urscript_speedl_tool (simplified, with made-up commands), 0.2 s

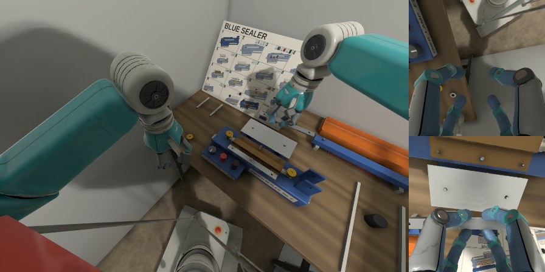R 239 328 295, 0 100 1, -23 -1 97, 24, tips 0 -18 122, 18 0 122, 0 19 123, -19 0 122. L -91 333 176, -1 100 0, -11 0 -99, 48, tips 0 31 123, 31 0 123, 0 -31 123, -31 0 123. Base. Head 20 55. Camera 455, 0 82 57, 100 0 0

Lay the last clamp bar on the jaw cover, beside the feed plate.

right: speedl(in_tool([0.158, -0.002, 0.039, 0.02, -0.06, 0.11]), a=5)
right: rq_move(237)
right: set_thumb([0.000, 0.000, 0.000])
right: set_index([0.000, 0.000, 0.000])
right: set_middle([0.000, 0.000, 0.000])
right: set_ring([0.000, 0.000, 0.000])
left: speedl(in_tool([0.000, 0.000, 0.000, 0.00, 0.00, 0.00]), a=5)
left: rq_move(157)
left: set_thumb([0.000, 0.000, 0.000])
left: set_index([0.000, 0.000, 0.000])
left: set_middle([0.000, 0.000, 0.000])
left: set_ring([0.000, 0.000, 0.000])
set_base([0.000, 0.000, 0.00])
set_head([0.00, 0.00])
